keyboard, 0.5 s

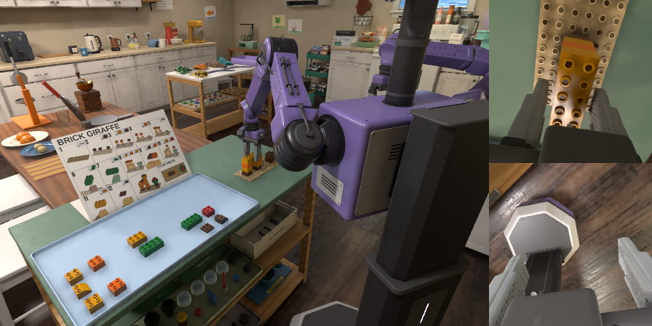R 501 327 1049, 0 100 0, 94 0 33, 94. L 23 539 1094, 0 100 0, 76 0 -65, 45. Base. Camera 618, -1 46 89, 100 2 0

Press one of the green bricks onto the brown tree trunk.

L> a21 r41 s34
